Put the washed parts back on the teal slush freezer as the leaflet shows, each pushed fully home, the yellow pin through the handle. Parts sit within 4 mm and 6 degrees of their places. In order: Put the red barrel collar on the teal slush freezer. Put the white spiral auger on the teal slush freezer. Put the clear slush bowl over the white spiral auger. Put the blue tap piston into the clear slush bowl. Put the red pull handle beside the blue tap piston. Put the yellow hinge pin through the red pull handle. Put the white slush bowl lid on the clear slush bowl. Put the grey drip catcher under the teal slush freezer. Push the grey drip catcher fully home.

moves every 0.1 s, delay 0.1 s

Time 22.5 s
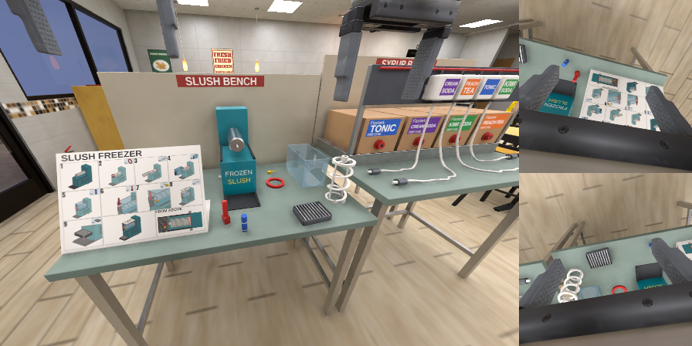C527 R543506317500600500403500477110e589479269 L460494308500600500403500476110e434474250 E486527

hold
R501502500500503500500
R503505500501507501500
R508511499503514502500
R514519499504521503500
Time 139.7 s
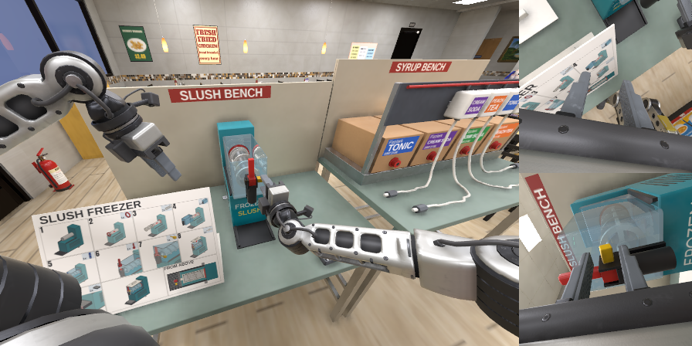C532 R504582361469501595499600499033e573551270 L449558334525594524586490450038e384539282 E530533

R530493472495502506500e538488485
R539487478490504513500e540484482
R545480481487507518500
R547477480485508522500
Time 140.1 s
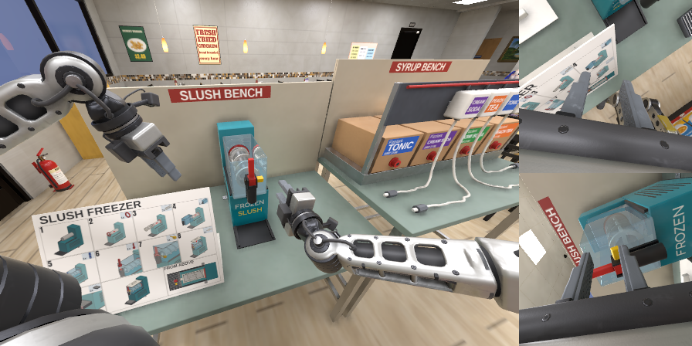C532 R518578349473507596486598489033e588546264 L449558334525594524586490450038e384539282 E530533

R549475477484510523500e541477468
R550474475484511523500e538473465 Le500499501
R550473473485512524500e535474460
R551473472485514524500e532474456
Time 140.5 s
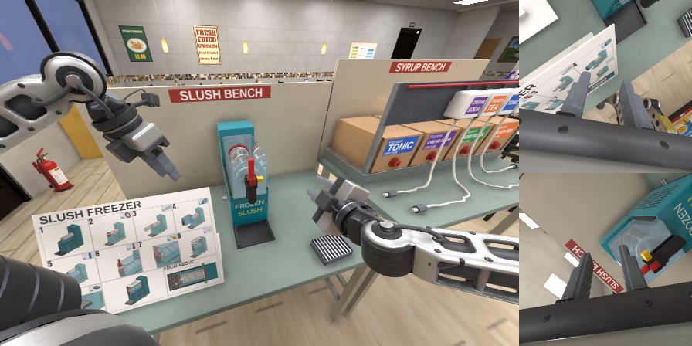C532 R539567339483522596452583472033e605536251 L449557334525594524586490450038e384538282 E530533

R551473470486515523500e529473452
R550473468487515522500e524476449
R550473468488516522500e520478446
R550474467489517522500e514479445
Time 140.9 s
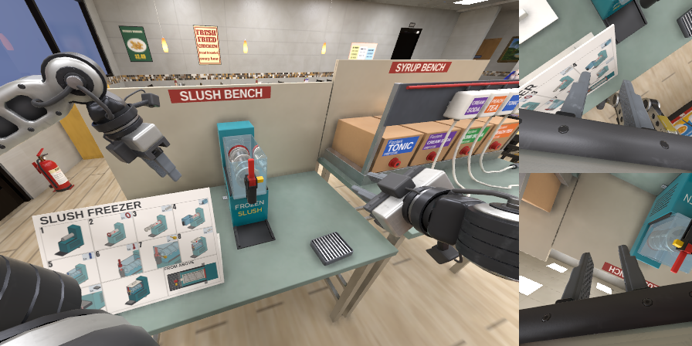C532 R561556325493537593422556472033e617526231 L449558334525594524586490450038e383538282 E530533

R549473466490518521500
R549474464491518520500
R549474463491518519500
R549474463492519519500
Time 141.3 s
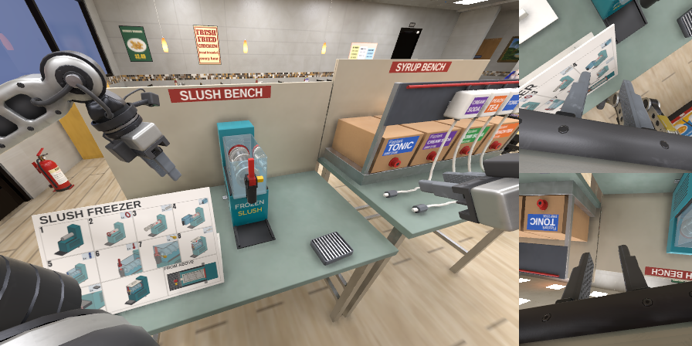C532 R582545310504549587404526489033e622519207 L449557334525594524586490450038e384538282 E530533

R548475462492520518500
R548476461493520517500e496504461
R547476459494520516500
R547477457495521516500
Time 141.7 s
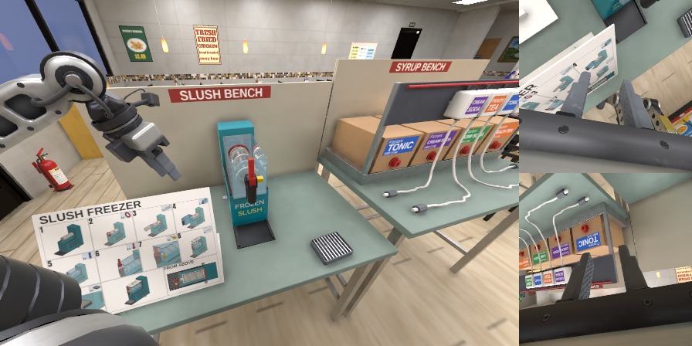C532 R602535294513560579401501516033e621521188 L449557334525594524586490450038e384538282 E530533

R546479456495521515500
R544480454496519513500
R541482451497515510500
R538486448498510506500
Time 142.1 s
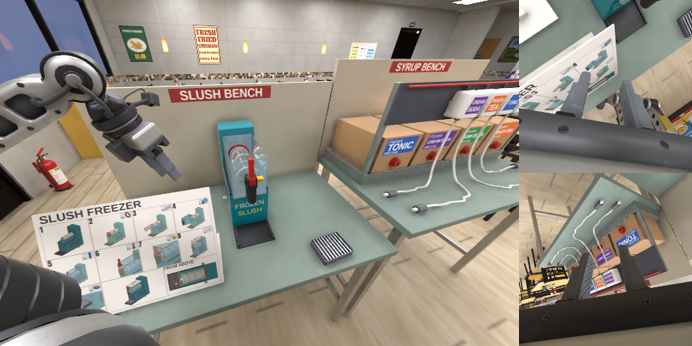C532 R621526274521568570411483543033e619525176 L449557334525594524586490450038e384538282 E530533

R530495444499505503500
R519506443
R499522450
R481533461e477541470
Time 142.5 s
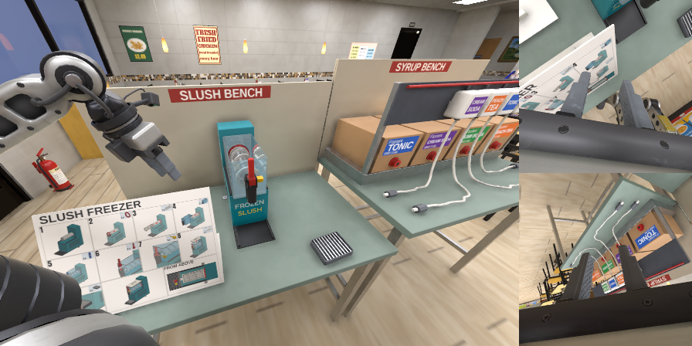C532 R631526251523570568415480549033e614536164 L449557334525594524586490450038e384538282 E530533

R476531476e481534481
R481522488
R490512496
hold
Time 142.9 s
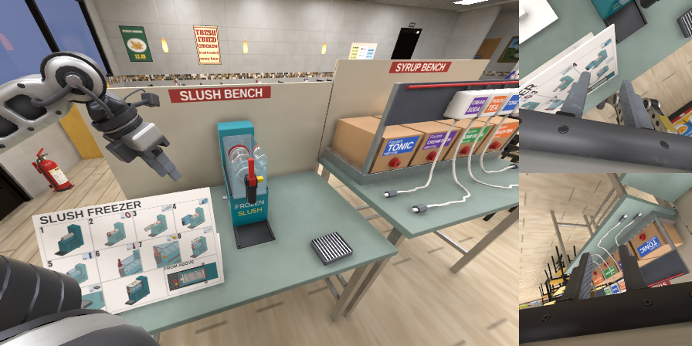C532 R622538242523570568415480549033e606550154 L449558334525594524586490450038e384538282 E530533

hold
R500500500
B501500501
B507500510
B517500527
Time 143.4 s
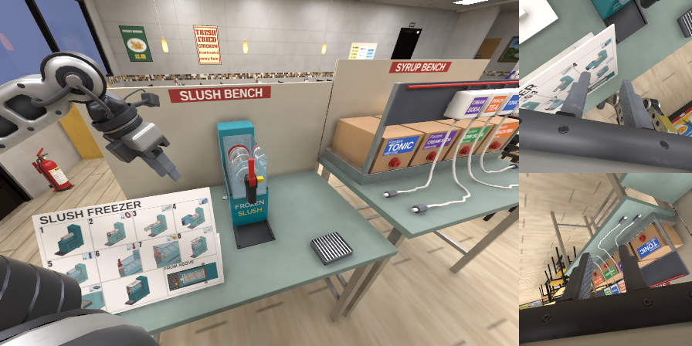C532 R622538242523570568415480549033e605551154 L449558334525594524586490450038e384538282 E530533

L500501501 B528501545
R501501504 B537502557
B540502562
L499500501 B538502560
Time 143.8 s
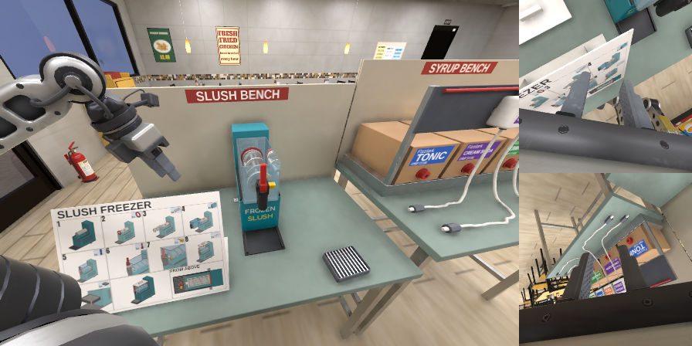C532 R622538242523570568415480549033e606551154 L449558334525594524586490450038e383539282 E530533

B532502551
B523501536
R499499498 L500500499 B511500517
L501499499
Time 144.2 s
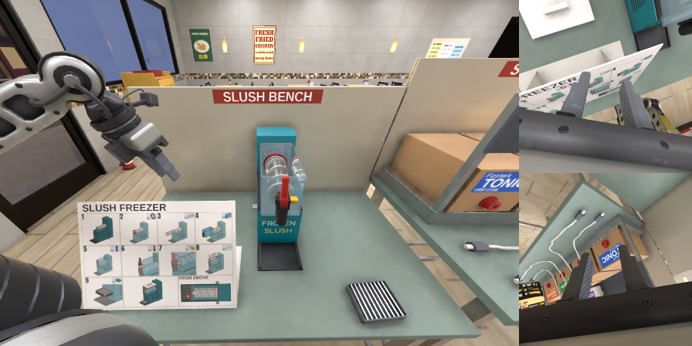C533 R622538242523570567415480549033e606550153 L449558333525594524586490450038e383538281 E530533

R499499496 L501499498
hold
hold
hold
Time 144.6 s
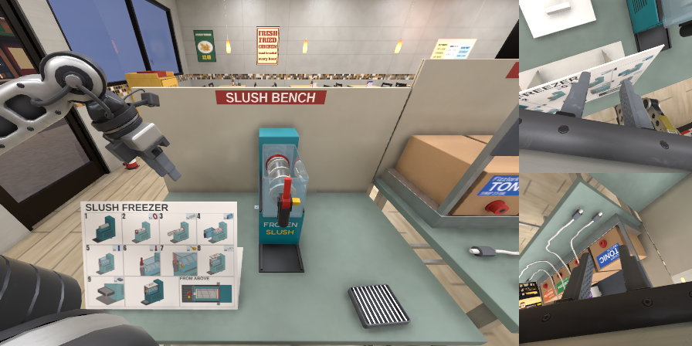C532 R622538241523570568415480549033e605551154 L449558334525594524586490450038e384538282 E530533

L500500500
hold
hold
L500502502498496499507
L499506505496490499516
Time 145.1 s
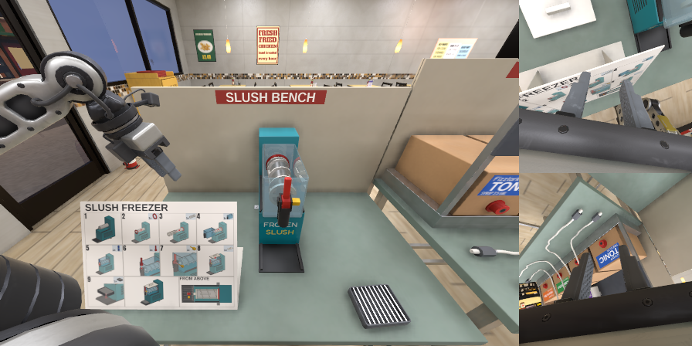C532 R622538241523570568415480549033e605551153 L449558334525594524586490451038e384538282 E530533

L497513511494482498500
L496519517492476498508
L496525521491474498500
L496529524491473498507
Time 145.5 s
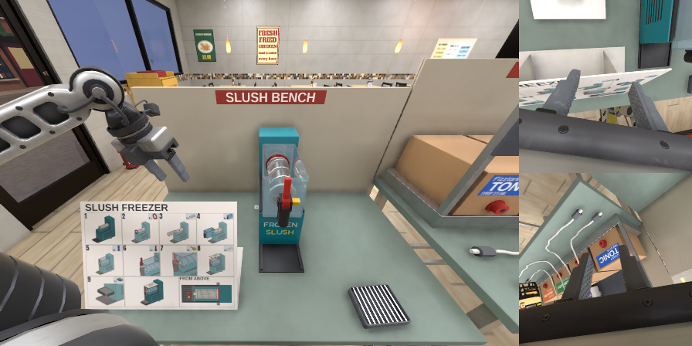C532 R622538241523570568415480549033e605551154 L448564339521596520596483478062e384537284 E530533

L495531526491472498500
L495531527492472498507
L495532528493473499500
L494534529493473500507
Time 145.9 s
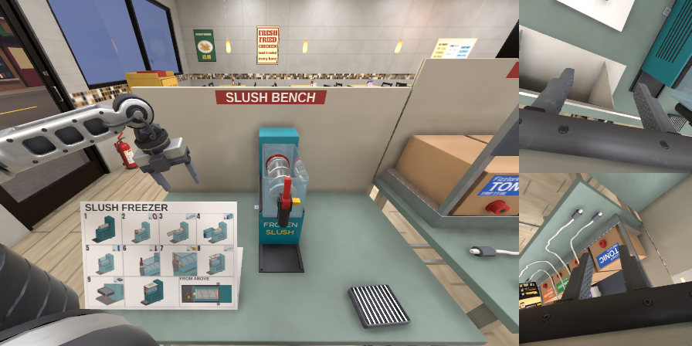C532 R622538241523570568415480549033e605551153 L446578351516597515596481522076e387536290 E530533

L494535529493472500500
L495535529494472500507
L495535528494472500500
L495536528494472501506
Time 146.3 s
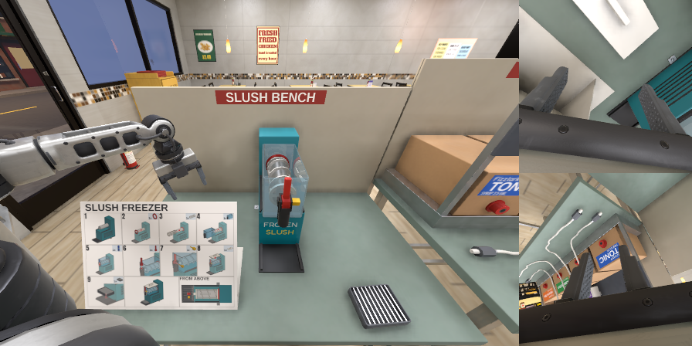C532 R622538241523570568415480549033e605551153 L444593363511599510578485560090e392536299 E530533

L495536528495472501500
L495536528495472501500e522505525
L495536527495471502500
L496534526496471503500
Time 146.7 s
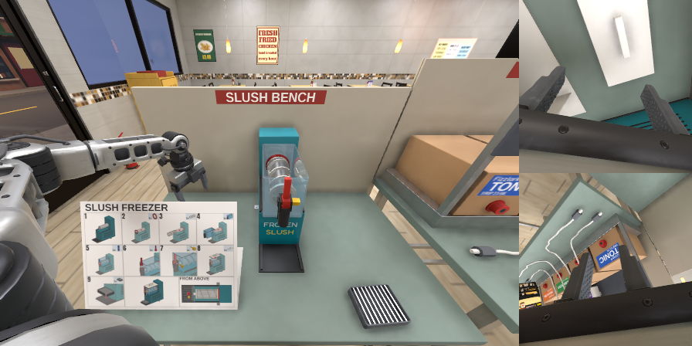C532 R622538241523570568415480549033e605551153 L441609375506600505546493588096e401539310 E530533

L496535521496472503500
L496533518497474502500
L498526512498480502500
L499518507499488502500
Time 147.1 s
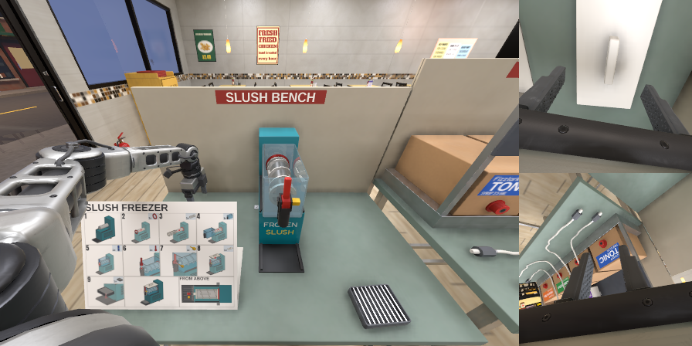C532 R622538241523570568415480549033e605551153 L439623384501600500508500600096e413544319 E530533

L500509503500495501500
hold
hold
hold
L500504501
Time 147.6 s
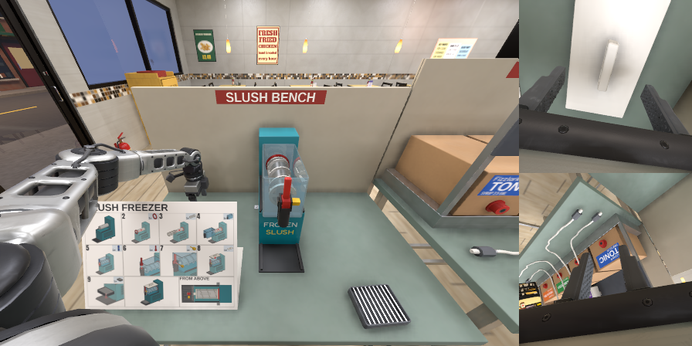C532 R622538241523570568415480549033e605551153 L439627385500600500501500600096e417547321 E530533

L500509501
L500516501
L500522501
L500525500
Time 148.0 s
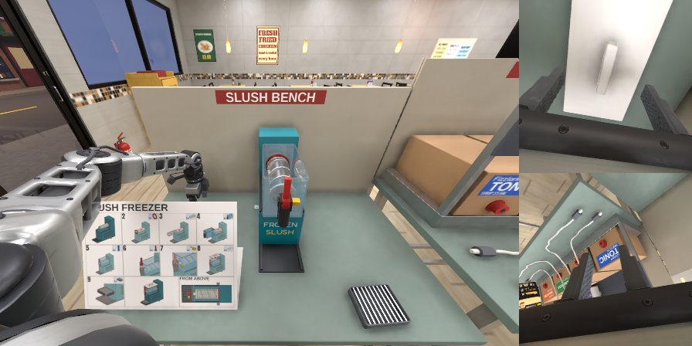C532 R622538241523570568415480549033e605551153 L439631385500600500501500600096e419549322 E530533

L500524500
L500518500
L500512500
L500506500
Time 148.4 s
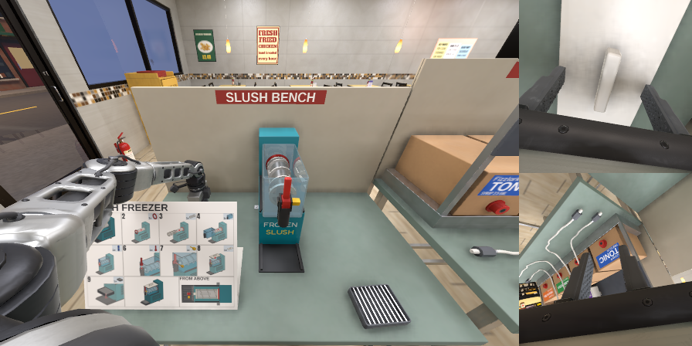C532 R622538241523570568415480549033e605551153 L439640385500600500501500600096e423554323 E530533

hold
L500500500
hold
L500500500500500500460
L500500500500500500460
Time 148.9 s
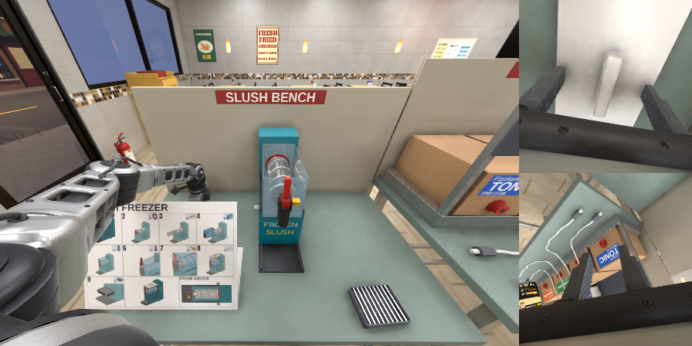C532 R622538241523570568415480549033e605551153 L439642385500600500501500600096e424555323 E530533

L500500500500500500460
L500500500500500500460
L500500500500500500460
L500500500500500500484
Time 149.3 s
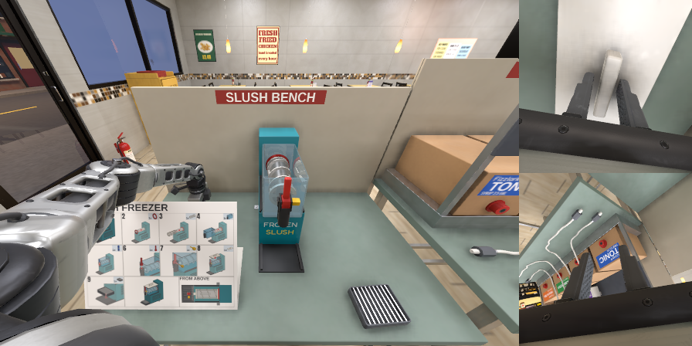C532 R622538241523570568415480549033e605551153 L439642385500600500501500600016e424555323 E530533

hold
hold
L500493500
L498483499
L489469495500503500500
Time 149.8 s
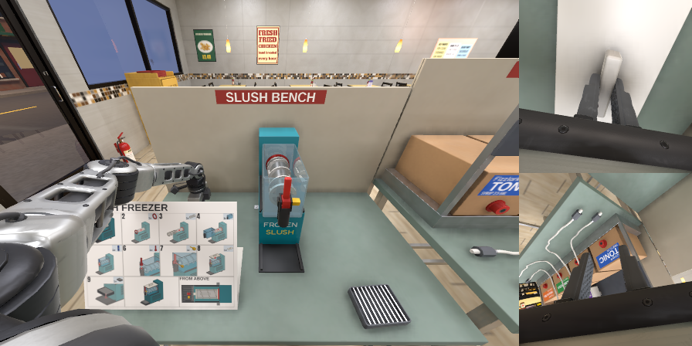C532 R622538241523570568415480549033e605551153 L439640385500600500501500600015e423554322 E530533

L479457491500507500500
L481446486500514500500
L492440484500520500500
L506438484500523500500
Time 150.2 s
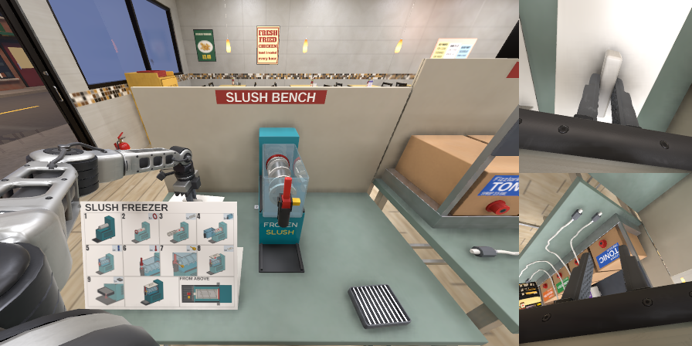C532 R622538241523570568415480549033e606551153 L433621381500600501516500599015e411545317 E530533

L516439486499524500500
L526441488499524500500
L532443488499523500500
Re500500500 L538446489500523500500e508486507
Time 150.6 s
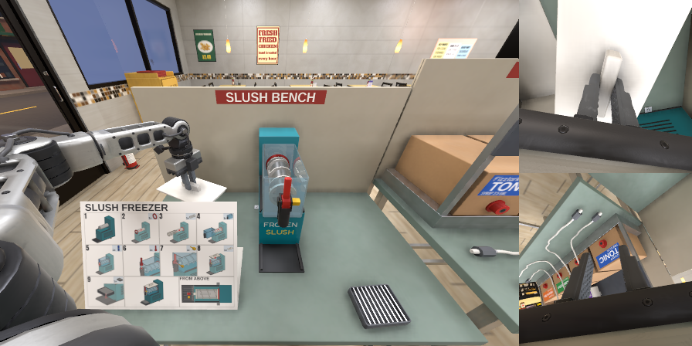C532 R622538241523570568415480549033e605551153 L440595375500600500549500587015e404538312 E530533

L542448491500523499500
L545451493500523500500
L547454493500522500500
L550456494500522500500
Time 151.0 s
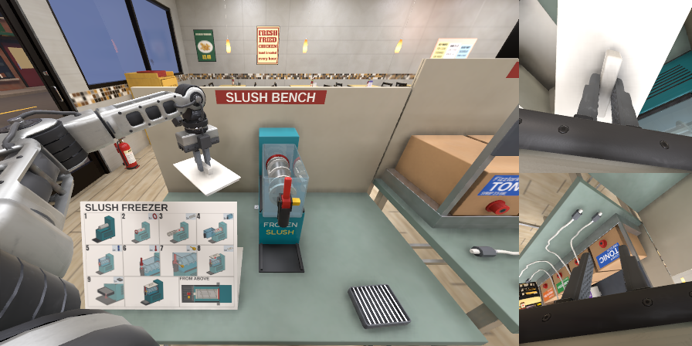C532 R622538241523570568415480549033e605551153 L458574371500600501575500566015e410532317 E530533

L552459495500522500500
L555464497500521500500
L557468498500521500500e546478515
L559473499500522500500e550474511
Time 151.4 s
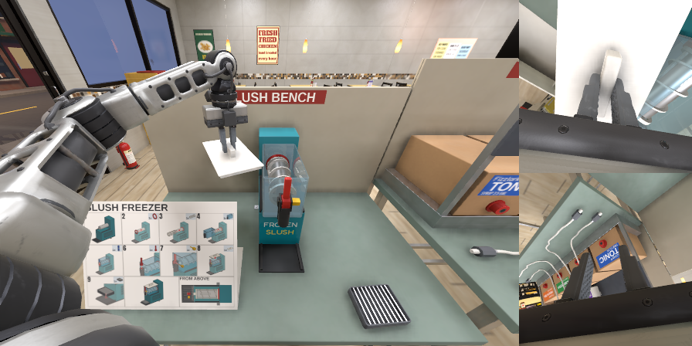C532 R622538241523570568415480549033e605551153 L481557369500600500592500539015e425525325 E530533

L561478501500521500500e555476507
L562489505501520499500
L561499507501519499500
L547506508501512500500
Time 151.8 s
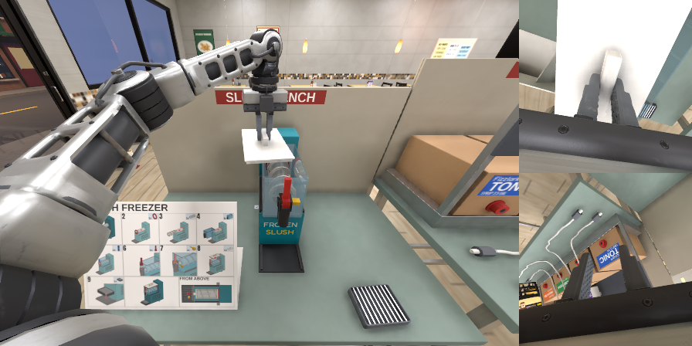C532 R622538241523570568415480549033e605551153 L507550370500600500600500508015e449516328 E530533

L530509506501506500500
L513507504
L503503502
hold
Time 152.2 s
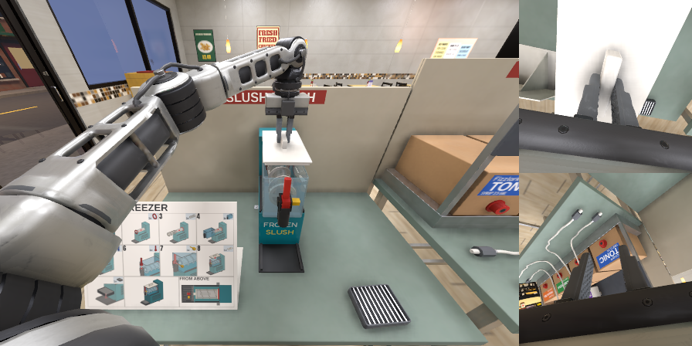C532 R622538241523570568415480549033e605551153 L519553372500600501600500499015e465517328 E530533

hold
L500504499499499500500
L500509498
L500514498
L500515499
